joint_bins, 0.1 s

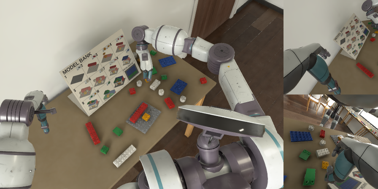R joints 125 11 -98 58 125 -103 -121, 782 30 50, 0 0 -100, -99 17 0, 25, tips 24 27 133, 25 89 135, 8 54 93. L joints 111 108 -49 122 97 -75 18, 498 552 332, 0 0 -100, -100 0 0, 119, tips 22 14 152, 30 -130 154, 6 -130 154. Torso joints 288. Base. Camera -93 308 1240, 53 -15 -84, -28 -96 0

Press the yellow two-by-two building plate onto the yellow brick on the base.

126 128 127 127 127 130 127 54 128 128 128 128 128 128 128 128 128 128 128 128 128 128 128 128 255 128 128 128 128 128 128 128 128 128 128 128 128 128
